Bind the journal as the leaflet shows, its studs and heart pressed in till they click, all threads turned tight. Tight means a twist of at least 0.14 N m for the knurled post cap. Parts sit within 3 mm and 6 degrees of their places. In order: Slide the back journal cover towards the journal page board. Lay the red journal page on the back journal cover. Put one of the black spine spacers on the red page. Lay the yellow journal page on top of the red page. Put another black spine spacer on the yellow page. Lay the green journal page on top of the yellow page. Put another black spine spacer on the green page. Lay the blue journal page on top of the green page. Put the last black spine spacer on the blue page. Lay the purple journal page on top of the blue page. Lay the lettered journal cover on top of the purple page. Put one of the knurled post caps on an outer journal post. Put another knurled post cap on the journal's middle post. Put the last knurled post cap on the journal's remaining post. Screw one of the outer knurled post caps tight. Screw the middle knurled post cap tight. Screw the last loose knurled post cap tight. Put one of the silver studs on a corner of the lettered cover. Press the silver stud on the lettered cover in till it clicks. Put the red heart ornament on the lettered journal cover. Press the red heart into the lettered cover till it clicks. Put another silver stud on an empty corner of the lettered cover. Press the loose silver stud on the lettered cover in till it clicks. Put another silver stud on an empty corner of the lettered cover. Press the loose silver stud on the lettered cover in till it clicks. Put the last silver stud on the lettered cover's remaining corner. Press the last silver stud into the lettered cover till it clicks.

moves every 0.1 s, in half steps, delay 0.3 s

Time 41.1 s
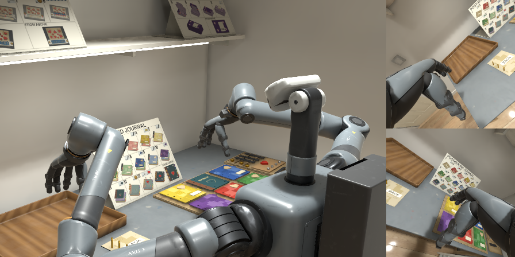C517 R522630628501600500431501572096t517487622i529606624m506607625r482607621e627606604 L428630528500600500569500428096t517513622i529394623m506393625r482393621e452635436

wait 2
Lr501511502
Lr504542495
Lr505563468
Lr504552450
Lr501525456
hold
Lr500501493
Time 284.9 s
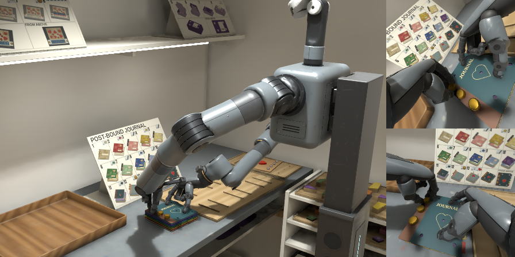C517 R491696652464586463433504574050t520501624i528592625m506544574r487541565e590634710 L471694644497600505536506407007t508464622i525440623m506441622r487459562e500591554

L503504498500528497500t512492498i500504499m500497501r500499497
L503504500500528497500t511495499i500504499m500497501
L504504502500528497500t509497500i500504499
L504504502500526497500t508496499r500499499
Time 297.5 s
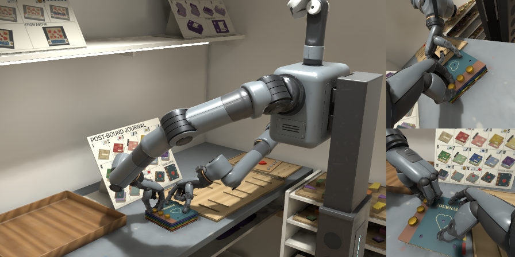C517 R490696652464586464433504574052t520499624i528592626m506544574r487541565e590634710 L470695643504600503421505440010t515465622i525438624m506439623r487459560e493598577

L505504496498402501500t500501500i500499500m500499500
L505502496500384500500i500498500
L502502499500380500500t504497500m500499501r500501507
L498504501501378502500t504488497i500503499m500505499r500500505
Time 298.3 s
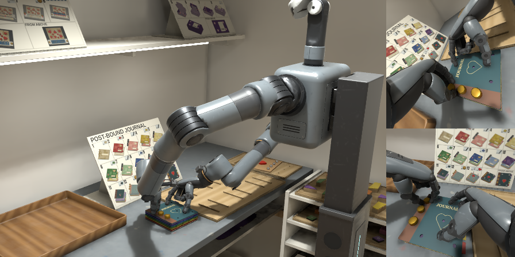C517 R491696652465586463433504574052t520500624i528592625m506544574r487541565e590634710 L471694643499600505520505402014t511467623i525437624m506437624r487460565e500590554

L500508500500620497500t505491498i500505499m500501500r500500497
L502506499499620498500t504492498
L503506498499620498500t502494498i500504499r500500499
L502506499497620500500t500497499i500501500m500501499r500500501
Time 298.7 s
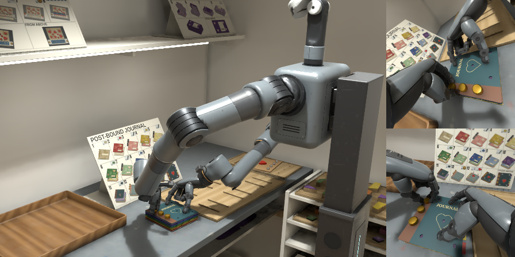C517 R491696652465586463433504574052t519499624i528592625m506544574r487541565e590634710 L470694643500600505482505402009t513464622i525436624m506440623r487459561e498593559

L502504499497598500500t500499499i500499500m500500499
L502502496497512500500t500499499i500498500m500499499
L502502496497426500500t499498499i500497500m500499500
L501502494498388501500t499499499i500496500m500498500e517474390
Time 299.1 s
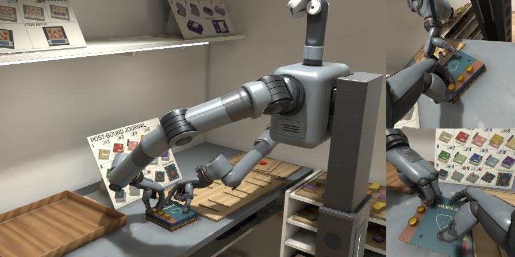C517 R490696652464586463433504574052t520499624i528592626m506544574r487541565e590634710 L470695643504600503408505461014t514468623i525437624m506439624r487460560e492600585

L500502497500380500500t501505500i501492501m500495501r500500502
L498504501501378502500t503508500i501491500m500494500r500500504
L495506504501378502500t504499501i500501501m500498501r500500506
L497508502501378502500m500499501
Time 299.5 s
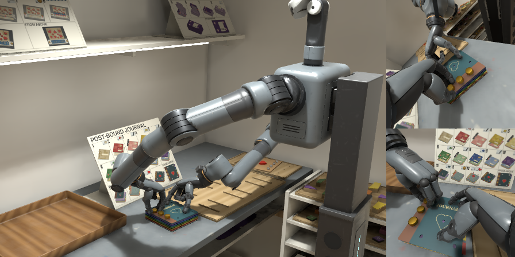C517 R491696652465586464433504574052t520499624i528592625m506544574r487541565e590634710 L471695642503600503438504422018t512468623i525434624m506435624r487460560e495595567

L497508500500400503500t502495501i499509501m500499501
L499508498500486500500t502500500i500505500
L497510500499572498500t504497500i500501500m500501500
L496510498499610498500t504482494i500506497m500509497r500500499
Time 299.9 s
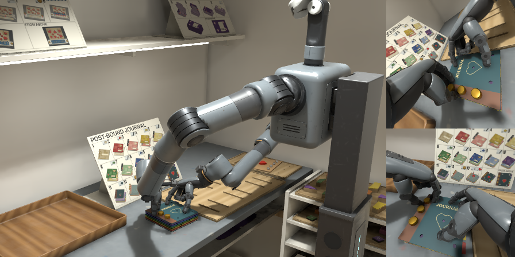C517 R491696652465586463433504574052t520500624i528593625m506544574r487541565e589634710 L471694643499600505520505402023t513472624i525434625m506432625r487460566e500590554

L495508496500618500500t504469488i499512495m500515494r500500497
L495508496499620498500t505466484i499516494m500516493
L494506502499618498500t502479492i499509497m500509497
L495504504499620498500t500496499i500501500m500502499r500500501
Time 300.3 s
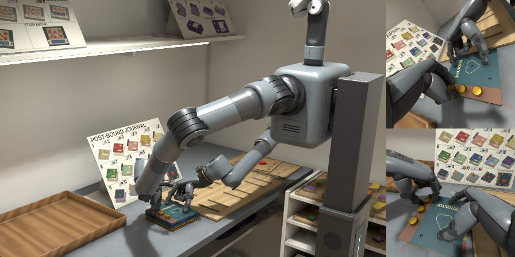C517 R491696652465586463433504574052t520499624i528593625m506544574r487541565e590634710 L471695643501600505471505405013t517466623i525438624m506436623r487460566e497595562

L495502504499598498500t499503501i500497501m500499501r500500502
L500502503497512500500t499503500i500496501m500498500
L501502502498426501500t499503500i500496501m500497500e506480428
L500502497498388501500t499502500i500495501m500496500
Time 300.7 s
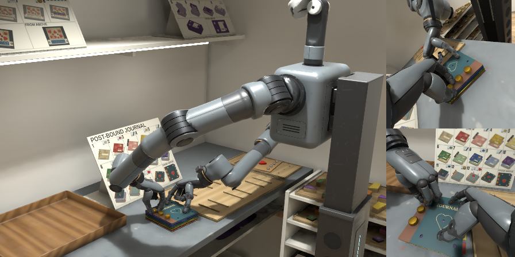C517 R491696652465586463433504574052t520499624i528592625m506544574r487541565e590634710 L471695642505600503408506461011t517465623i525440623m506436623r487460564e492600585

L499502498498380501500m500498500
L498504501501378502500i500495500m500501500
L498506504501378502500t501498501i500499501m500502501r500500501
L497508502501378502500i500501501m500503501
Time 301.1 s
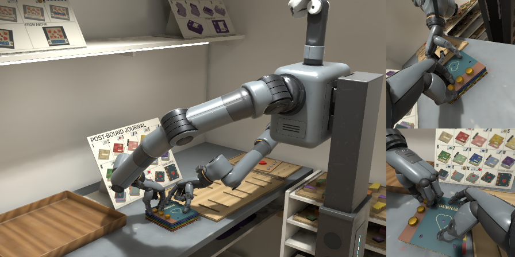C517 R491696652464586464433504574052t520499624i528592625m506544574r487541565e590634710 L471695642504600503430505429017t516469623i525438624m506433623r487460565e494597572

L497508500501402502500i500501501m500503501
L499510498500486500500t502499500i500498501m500504501
L498510501500572500500t505490497i500502499m500502499
L499510498500610500500t505478493i499509498m500507497r500500497
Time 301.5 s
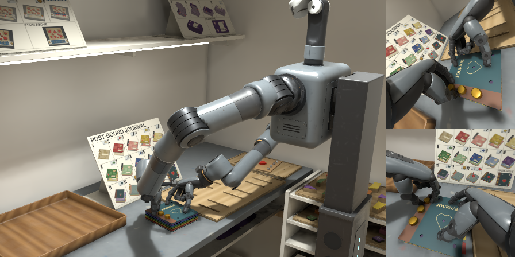C517 R491696652465586463433504574052t520499624i528593625m506544574r487541565e590634710 L471694643499600505520505402018t513470624i525436624m506435624r487460566e500590554

L498510497500618497500t504472489i499513496m500509495
L496508498500618497500t503478492i499510497m500508496r500500497
L499508498499620498500t502485495i499507498m500506497
L500506500497620500500t501496499i500502500m500502500r500500501
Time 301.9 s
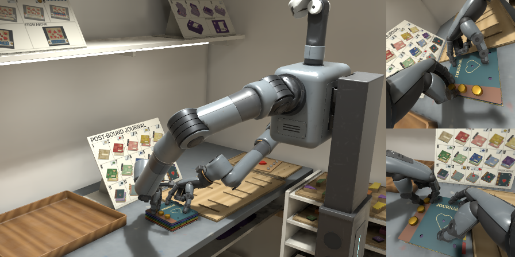C517 R491696652465586463433504574052t520499624i528592625m506544574r487541565e590634710 L471695643501600505471505405012t516465623i525437624m506438624r487460565e497595562

L500504500497598500500t500501500i500498500m500499500r500500502
L500504497497512500500t501501500i500497500m500498500
L502504496498426501500t500501499i500496500m500497500
L501502494498388501500t500501499i500496500m500497500
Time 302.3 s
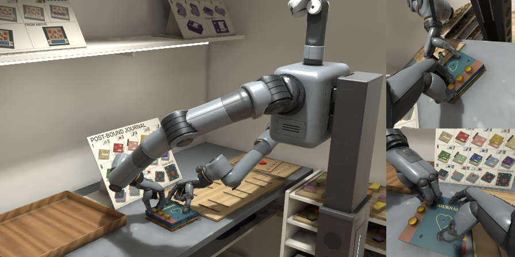C517 R490696652464586463433504574052t519499624i528592626m506544574r487541565e590634710 L470695643505600503408506461013t516467623i525438624m506438624r487460564e492600585

L498502497498380501500t500503500i501493501m500495501
L497506502498378501500m500496500e531468401
L498508504501378502500t501499501i500500501m500498501r500500502
L497508502501378502500t501497501i500502501
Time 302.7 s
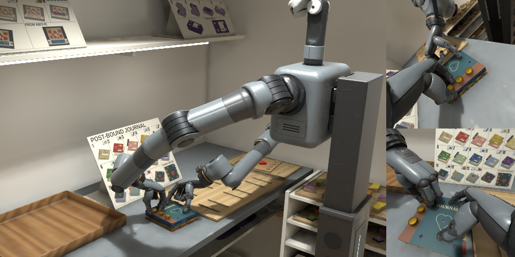C517 R491696652464586464433504574052t520499624i528593625m506544574r487541565e590634710 L471695642503600503438505422019t516469623i525434624m506434624r487460565e496597566

L496510498501400502500i500502501m500499501
L499510498500486500500t502500500i500503500
L500510500499572498500t504496499i500499500m500501500
L497510500499610498500t504482494i499507498m500508497r500500498
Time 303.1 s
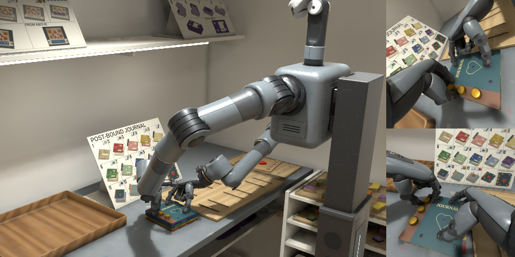C517 R491696652464586463433504574052t520499624i528593625m506544574r487541565e589634710 L471694643500600505511505401022t515471624i525434624m506431624r487460566e500592555

L495510496502618499500t504469488i499512496m500514495r500500497
L496508498500620497500t505464483i499517494m500516493
L496508501499608498500t504469485r500500497
L497506502497566500500r500500497
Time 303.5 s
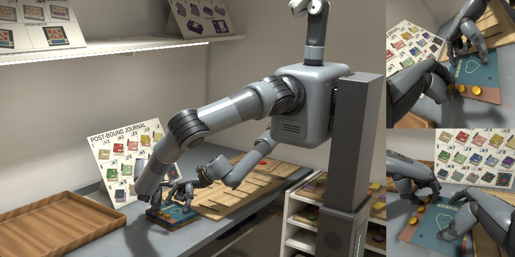C517 R491696652464586463433504574052t520499624i528593625m506544574r487541565e589634710 L471694643501600505482505402017t517468623i525436624m506433624r487460567e499594558

Lt503472487i499512496m500513495
Lt503474488i499511496m500511495r500500497
Lt503476489i499509497m500510496
L501506502500490500500t502484494i500506499m500507498
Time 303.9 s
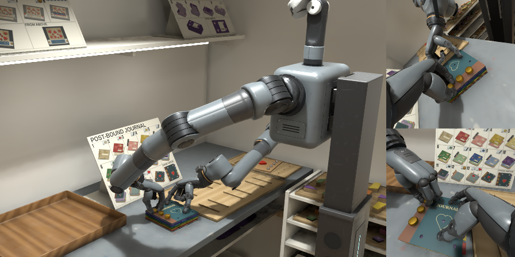C517 R490696652464586463433504574053t519498624i528592625m506544574r487541565e590634710 L471695642504600503421505439009t517463622i525439623m506436623r487459562e493599575

L503506500500446500500t500495499i500502500m500502500r500500501
L504506502498402501500t500501500i500499500m500499500r500500502
L501504502498384501500i500498500
L498506501501378502500t501501500i500499501m500498501r500500506
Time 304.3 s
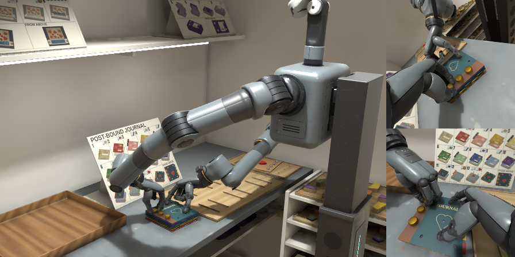C517 R491696652464586463433504574053t519499624i528592625m506544574r487541565e590634710 L471695642504600503425505434010t517464622i525440623m506436623r487459560e495599571

L497508502501378502500t501496499i500499501m500502500r500500505
L497508502500400500500t503484495i500505499m500507498r500500501
L496510501500486500500t507471490i499510497m500512496r500500497
L494510499500570500500t509469488i499512496m500512495
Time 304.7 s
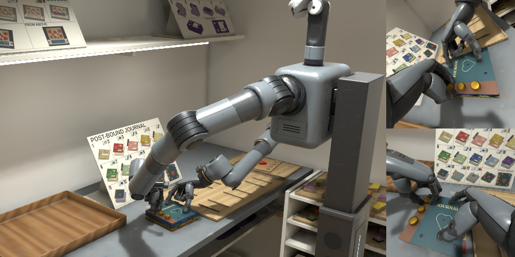C517 R491696652465586463433504574052t520499624i528593625m506544574r487541565e590634710 L472695643501600505488505401015t515467623i525438623m506434624r487460563e499594557

L498510497502610499500t509472489m500509496r500500497
L498510497500618497500t506482494i499508498m500504498r500500497
L499510498499620498500t505488496i500506498m500503499
L500510500497620500500t504492498i500504499m500502499e465520617
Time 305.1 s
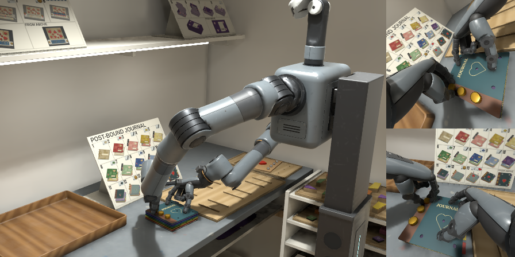C517 R491696652464586463433504574053t520499624i528593625m506544574r487541565e589634710 L471694643499600505503505400010t512465623i525438624m506439623r487460563e500594555

L500508497497618500500t501497499i500501500m500501500r500500501
L500506497497598500500t499499499i500499500m500499500
L500506497497512500500t499499499i500498500m500499500
L500504497498428501500t499499499i500497500m500499499r500500501
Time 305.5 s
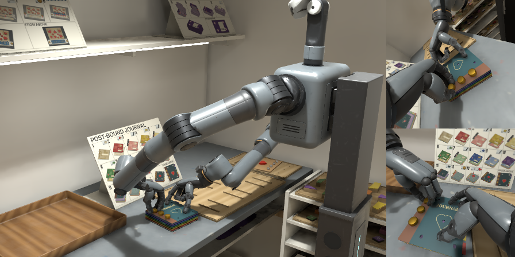C517 R491696652464586463433504574053t519498624i528592625m506544574r487541565e590634710 L471695643504600504418506443012t512466623i525438624m506438623r487460560e493600580

L500504497498388501500t499499500i500496501m500498500
L500504500500380500500t502506500i501492501m500495500r500500501
L498506501501378502500t504508501i501490502m500494501r500500503
L497508502500378503500t505499500i500498501m500497501r500500505
